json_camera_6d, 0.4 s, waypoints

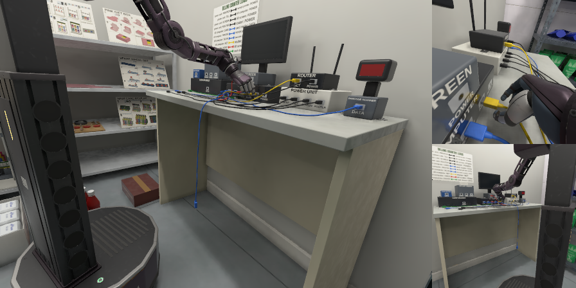R 154 -227 888, 42 75 51, 48 30 -83, 13, tips 12 21 104, 13 57 106, 6 36 62, -8 33 56, -18 33 50. Base. Camera 939, 6 -95 -31
{"arm": {"position": [0.154, -0.227, 0.888], "rotation": [0.772, -0.589, 0.239, 0.481, 0.296, -0.825], "gripper": 0.013, "thumb": [0.012, 0.021, 0.104], "index": [0.013, 0.057, 0.106], "middle": [0.006, 0.036, 0.062], "ring": [-0.008, 0.033, 0.056], "little": [-0.018, 0.033, 0.050]}, "base": [0.000, 0.000, 0.000]}

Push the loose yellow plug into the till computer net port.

{"arm": {"position": [0.155, -0.227, 0.889], "rotation": [0.772, -0.589, 0.239, 0.481, 0.296, -0.825], "gripper": 0.002, "thumb": [0.012, 0.029, 0.104], "index": [0.013, 0.049, 0.105], "middle": [0.006, 0.036, 0.062], "ring": [-0.008, 0.034, 0.056], "little": [-0.018, 0.033, 0.050]}, "base": [0.000, 0.000, 0.000]}
